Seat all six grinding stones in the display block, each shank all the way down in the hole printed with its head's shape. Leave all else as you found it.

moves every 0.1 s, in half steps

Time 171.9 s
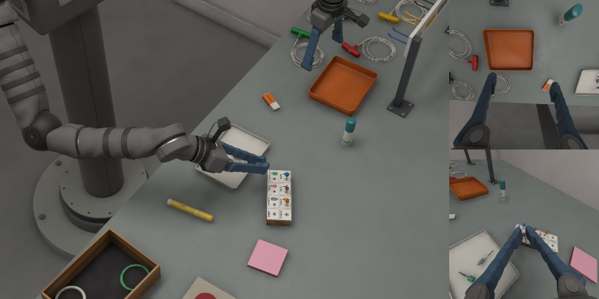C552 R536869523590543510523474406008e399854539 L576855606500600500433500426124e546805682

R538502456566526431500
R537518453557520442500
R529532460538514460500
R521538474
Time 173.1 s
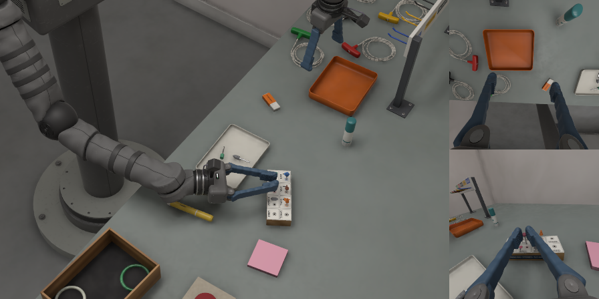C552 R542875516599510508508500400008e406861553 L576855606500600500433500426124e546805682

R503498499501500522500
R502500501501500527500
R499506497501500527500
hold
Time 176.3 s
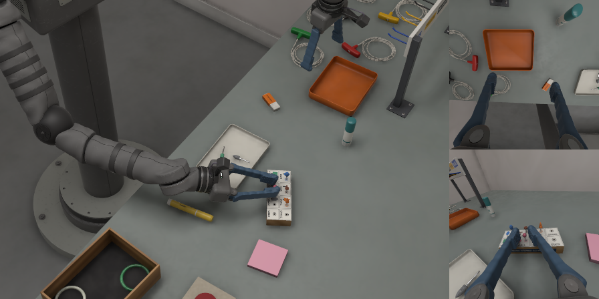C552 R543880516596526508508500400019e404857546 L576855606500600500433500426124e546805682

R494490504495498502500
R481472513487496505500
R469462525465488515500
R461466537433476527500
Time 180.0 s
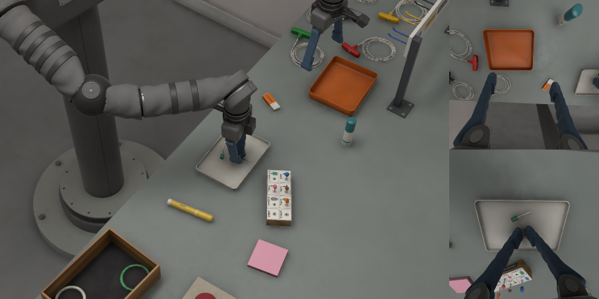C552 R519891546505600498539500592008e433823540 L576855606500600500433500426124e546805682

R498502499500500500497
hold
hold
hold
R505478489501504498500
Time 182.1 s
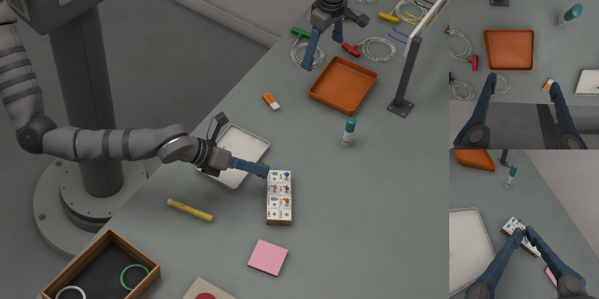C552 R536870519587548508538444426008e398849533 L576855606500600500433500426124e546805682

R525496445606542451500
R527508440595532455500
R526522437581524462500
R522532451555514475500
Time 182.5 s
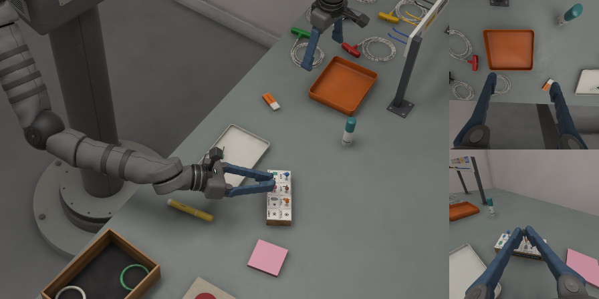C552 R540871510597521509512486402008e401855541 L576855606500600500433500426124e546805682

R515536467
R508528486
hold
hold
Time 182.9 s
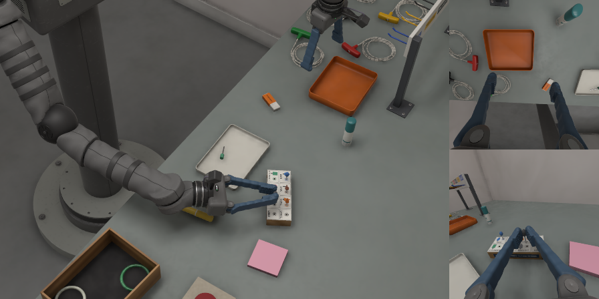C552 R542875506599514509509498400008e407855545 L576855606500600500433500426124e546805682

R501502498500502500500
hold
hold
R502498501498500514500
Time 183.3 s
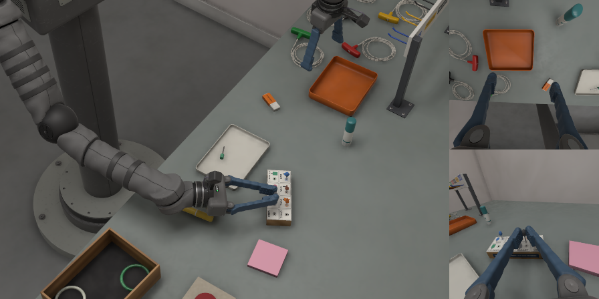C552 R542876506599514508508498400008e408855545 L576855606500600500433500426124e546805682

R502498501497500527500
R501498498497500531500
R501506498496500529500
R501506498497500521500
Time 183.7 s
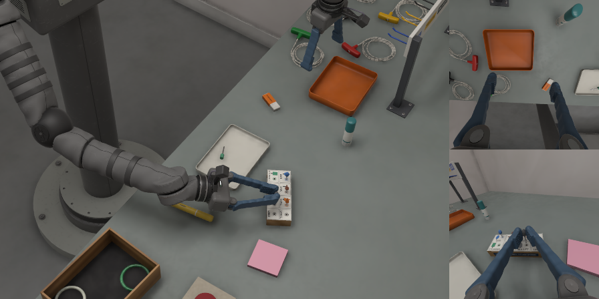C552 R542876506596528508508498400008e405851539 L576855606500600500433500426124e546805682

hold
hold
hold
hold
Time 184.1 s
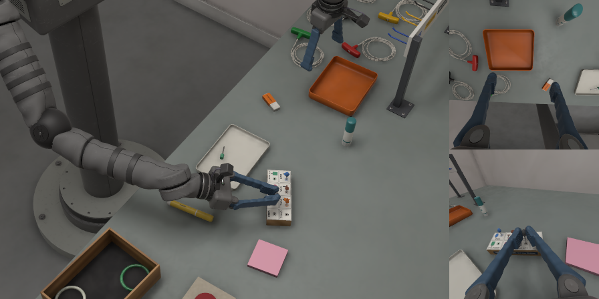C552 R542876506594533507509497400008e405849537 L576855606500600500433500426124e546805682

hold
R498500499
R498500499502500495500
R496500500504500491500
R497504501
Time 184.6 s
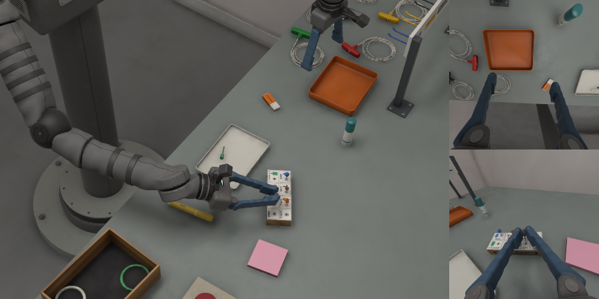C552 R542876506595531508509498400008e405850537 L576855606500600500433500426124e546805682

R497506501
hold
R500508500
R500508500
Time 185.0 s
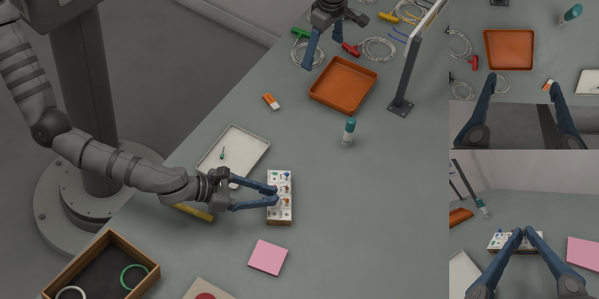C552 R542877506595529508509499400008e405851539 L576855606500600500433500426124e546805682

R500512500
R500514500
R500512500
R500512500
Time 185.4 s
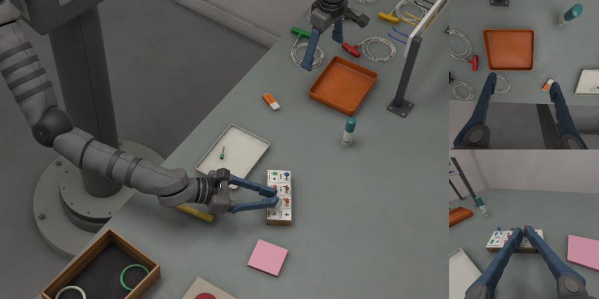C552 R542879506595529508509499400008e406851539 L576855606500600500433500426124e546805682

R500512500
hold
hold
hold
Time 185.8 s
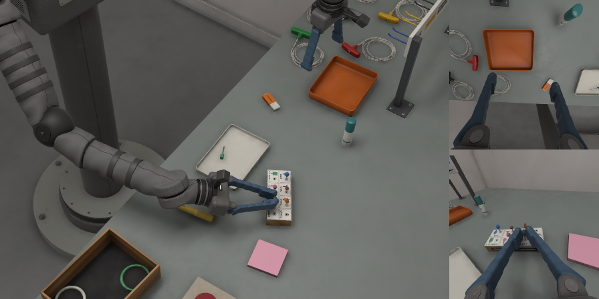C552 R542880506595529508509499400008e406851540 L576855606500600500433500426124e546805682

hold
R500500500500500500511
hold
hold
hold
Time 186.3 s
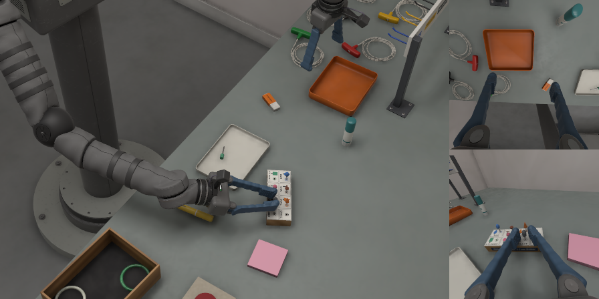C552 R542880506595529508509499400019e406851540 L576855606500600500433500426124e546805682

R489490504497498501500
R473472512493498501500
R457462522469488506500
R450464537434474514500
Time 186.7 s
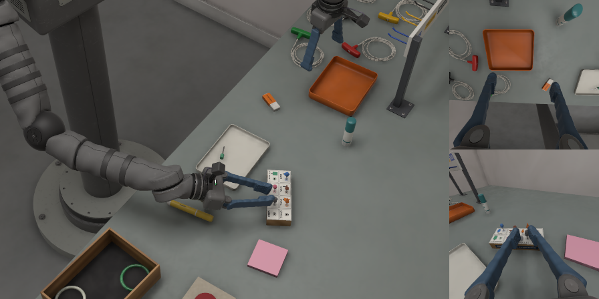C552 R537876508595531508512490401019e401852538 L576855606500600500433500426124e546805682

R454476543403460520500
R458486545385448525500
R464494541381438525500
R467496538380432527500
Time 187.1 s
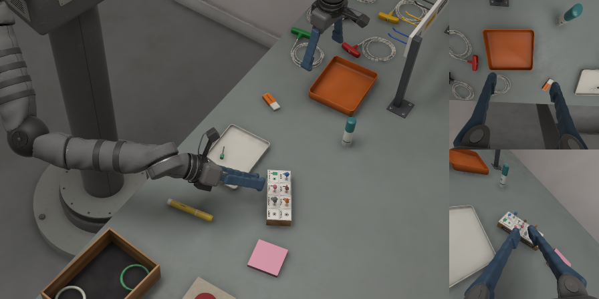C552 R531874515587548509540440431019e393848530 L576855606500600500433500426124e546805682

R470500537383424526500
R471502535386418528500
R472504533391412527500
R474506534395408527500
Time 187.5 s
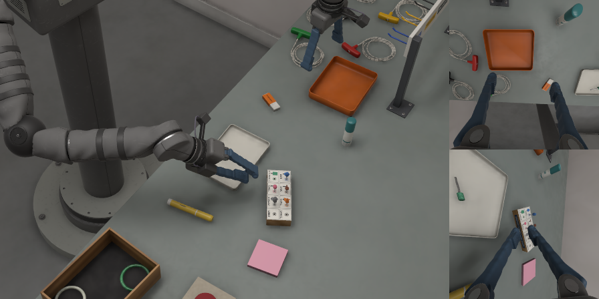C552 R527874521575566509566425500019e394840523 L576855606500600500433500426124e546805682

R474506534400402527500
R474506534406396528500
R475506535412392528500
R475508535419388529500
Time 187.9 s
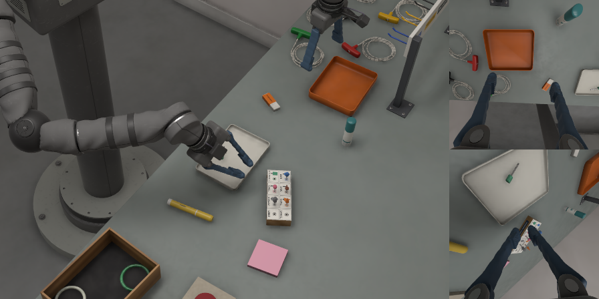C552 R523875526559580508554453569019e400831520 L576855606500600500433500426124e546805682

R475508535423382529500
R476508533430378530500
R475510535437376528500
R475510535443372529500
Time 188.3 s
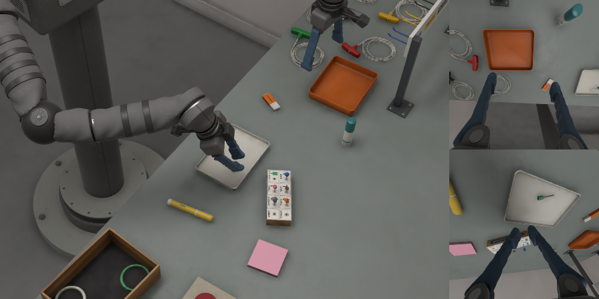C552 R519877532541591508500491600019e408823520 L576855606500600500433500426124e546805682

R475512537450370528500
R475512537456368529500
R476516539463366529500
R475518541469364530500
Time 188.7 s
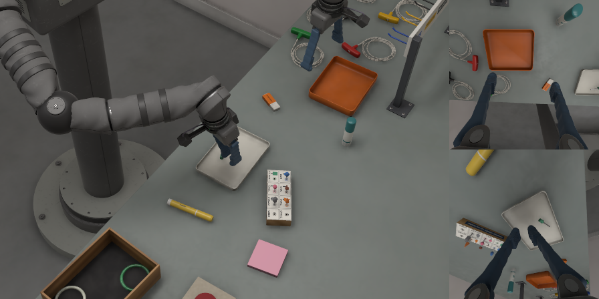C552 R515879538520598507433509574019e417818523 L576855606500600500433500426124e546805682

R473522545478370529500
R471530549486382526500
R474538548491408520500
R480542539496444514500
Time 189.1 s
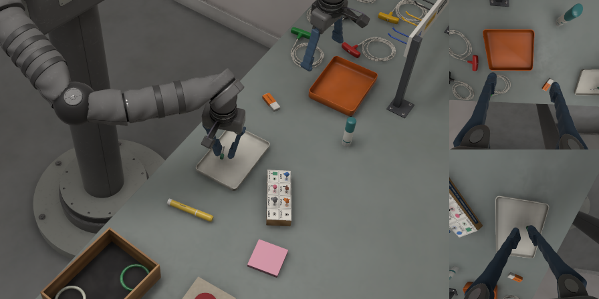C552 R510884545503600505402502521019e425818530 L576855606500600500433500426124e546805682

R487536525
hold
hold
R499504502
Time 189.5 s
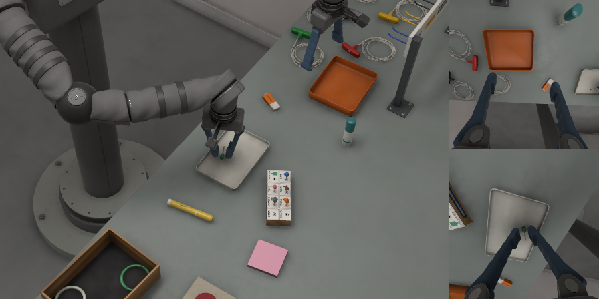C552 R509887547500600505401500515019e426820531 L576855606500600500433500426124e546805682

hold
hold
hold
R500510500500504500495
R499520497500506500500
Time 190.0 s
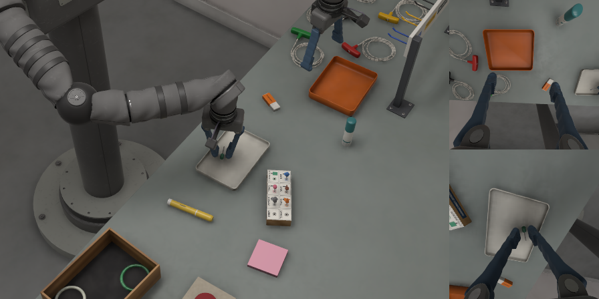C552 R509888547500600505401500516019e426820532 L576855606500600500433500426124e546805682

R499526497500506500500
R499524497
hold
hold
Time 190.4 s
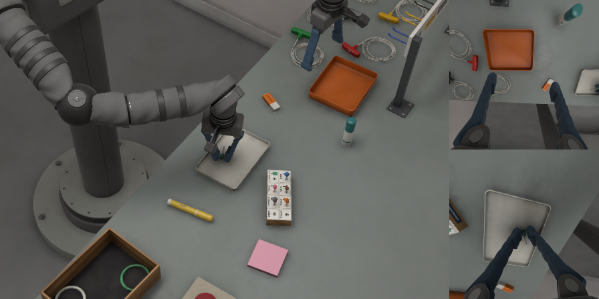C552 R509891547501600505402500518013e426822532 L576855606500600500433500426124e546805682

hold
R500502500
R500502500500500500493
hold
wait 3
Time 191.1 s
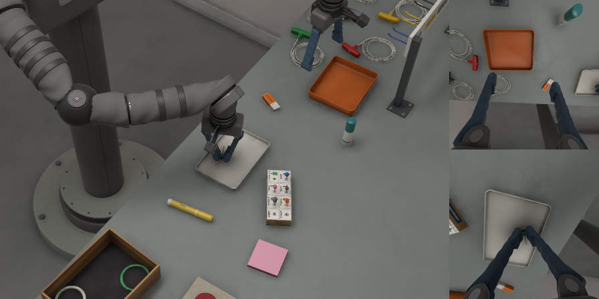C552 R509891547501600505402500518008e426822532 L576855606500600500433500426124e546805682

hold
hold
R500502500500500500497
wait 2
R509476495499498497500
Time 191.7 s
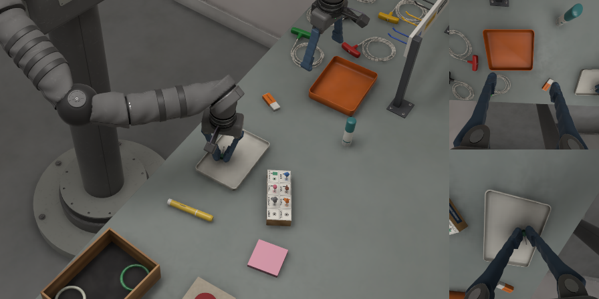C552 R509891547501600505402500518008e426822532 L576855606500600500433500426124e546805682

R518450489498490490500
R537430477494468471500
R547430469489446451500
R555440466481428434500
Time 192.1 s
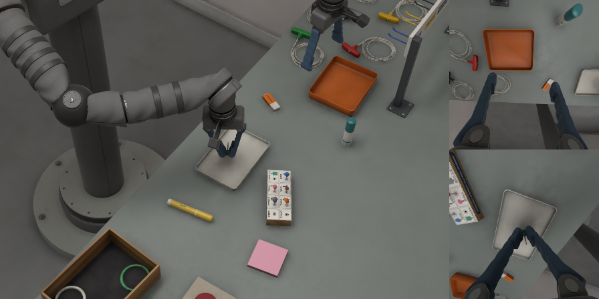C552 R514883544512599504401512504008e423821529 L576855606500600500433500426124e546805682

R556450464472420426500
R555456466460418423500
R555462466451420423500
R554466468441424423500
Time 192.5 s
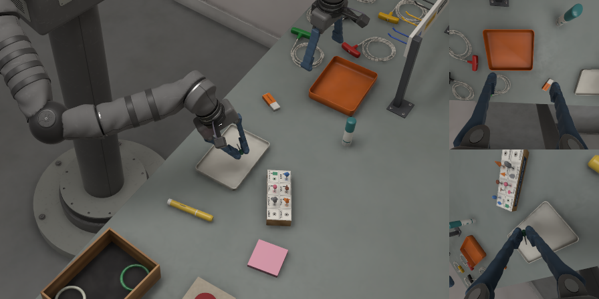C552 R522876539549587501421545458008e409829523 L576855606500600500433500426124e546805682

R552470467434430422500
R552472469425436422500
R550476468421444422500
R552480467414452424500
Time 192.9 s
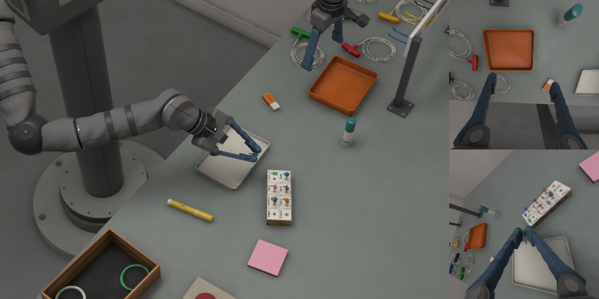C552 R531871533580560497463545419008e396838523 L576855606500600500433500426124e546805682

R552486467411460425500
R553500465416470433500
R550516468426480445500
R539534478449488462500
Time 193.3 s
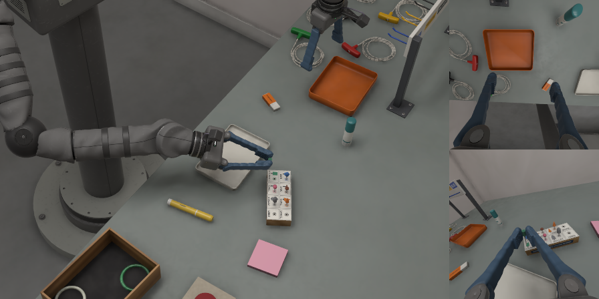C552 R540870527597524494491512401008e394847529 L576855606500600500433500426124e546805682

R524544487
R511536494
hold
hold
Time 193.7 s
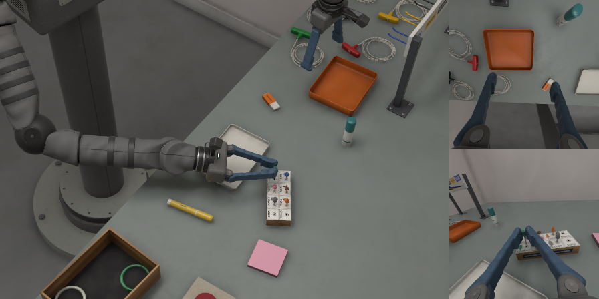C552 R543875525599514495495500400008e396852535 L576855606500600500433500426124e546805682

hold
hold
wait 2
R502504501
R502508501499500502500
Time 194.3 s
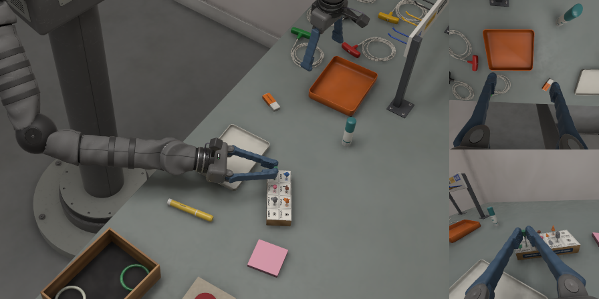C552 R543876525599514494494500400008e396853536 L576855606500600500433500426124e546805682

hold
R500508500
R500508500
R500508500
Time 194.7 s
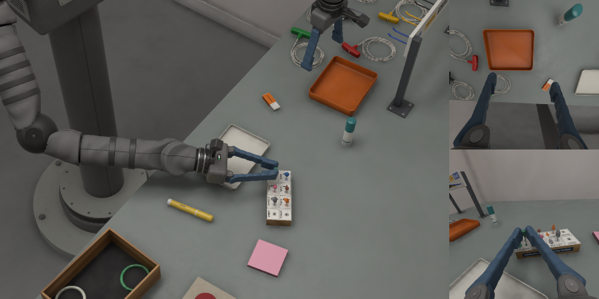C552 R543877525599515494494500400008e397853536 L576855606500600500433500426124e546805682

R500510500
R500512500
R500514500
R500512500
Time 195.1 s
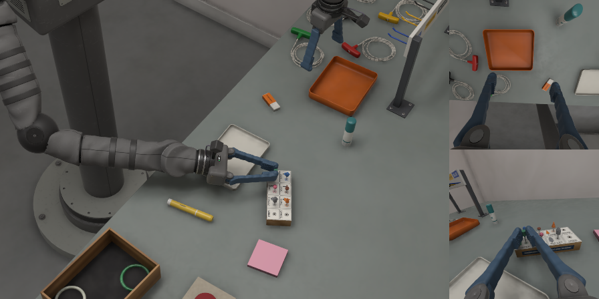C552 R543879525599515494494500400008e397854537 L576855606500600500433500426124e546805682

R500512500
R500512500
hold
hold
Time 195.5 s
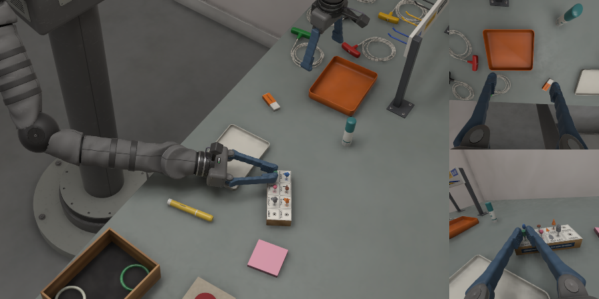C552 R543881525599515494494500400008e397854538 L576855606500600500433500426124e546805682

hold
hold
R500500500500500500511
hold
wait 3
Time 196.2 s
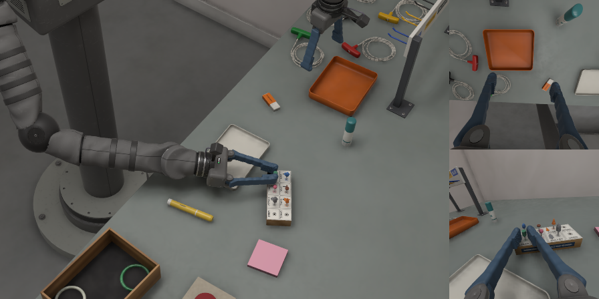C552 R543881525599515494494500400019e397854538 L576855606500600500433500426124e546805682

hold
R500496500
R496478500
R491454500
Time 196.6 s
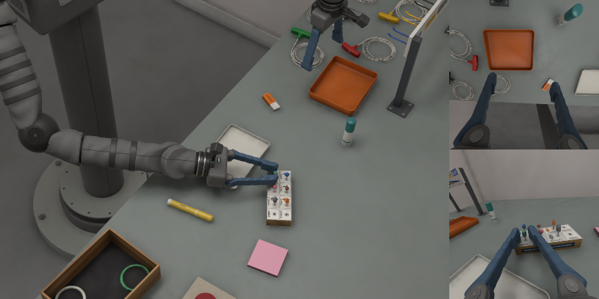C552 R543880525599515494494500400019e397854538 L576855606500600500433500426124e546805682

R479426502501500507500
R466408502501500513500e461440425
R450400504503500523500e456410408
R438406505501500531500e455390401
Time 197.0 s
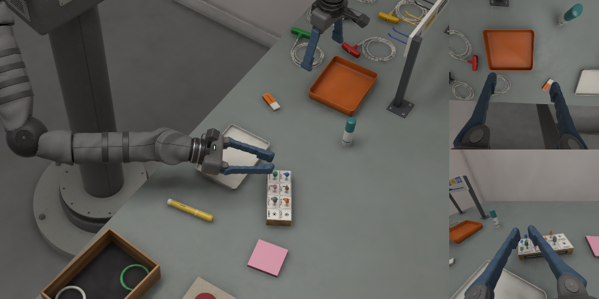C552 R539867526598520494494500400019e392847528 L576855606500600500433500426124e546805682

R433416507502498534500e460378405
R433430507502498534531e466382419
R443446505502498525500
R454462504501498518500
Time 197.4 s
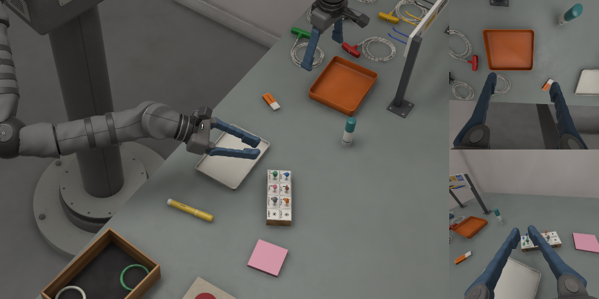C552 R529854526593536494494500400019e386830515 L576855606500600500433500426124e546805682

hold
R487490501
hold
hold
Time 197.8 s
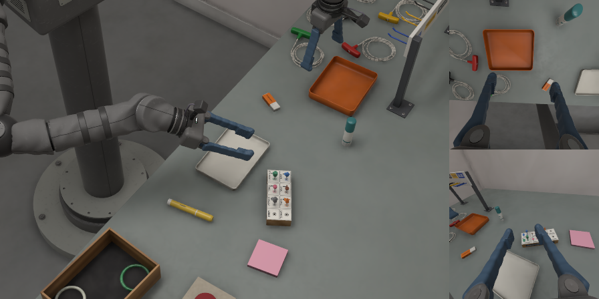C552 R525852527592540495494499400050e384825513 L576855606500600500433500426124e546805682

hold
hold
hold
hold
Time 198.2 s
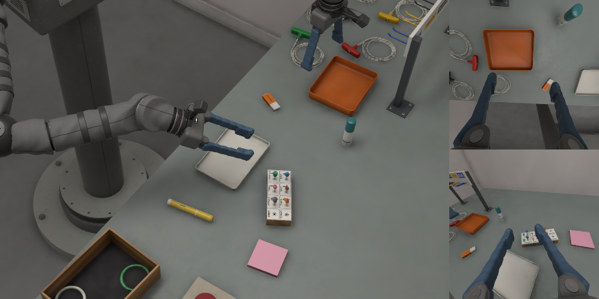C552 R525852527592540495495499400050e384825513 L576855606500600500433500426124e546805682

hold
hold
hold
hold
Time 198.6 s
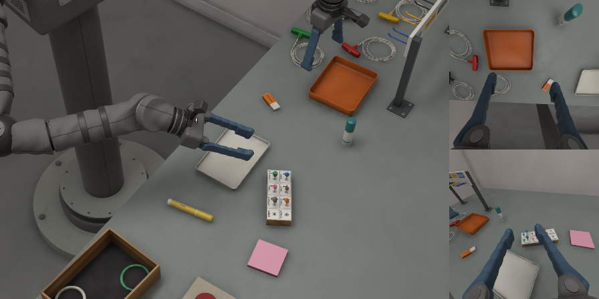C552 R525852527592540495495500400050e384825513 L576855606500600500433500426124e546805682

done
